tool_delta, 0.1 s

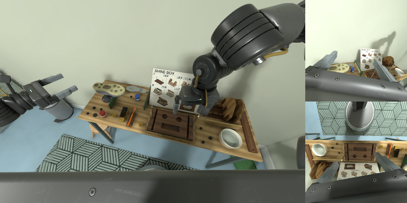R 150 374 232, 0 100 0, -100 0 -1, 110. L -367 323 342, 61 11 79, 79 0 -61, 110. Base. Camera 1564, 0 80 60, 100 0 0

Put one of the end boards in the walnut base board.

R494488506500500512460 L500500500 B500500500
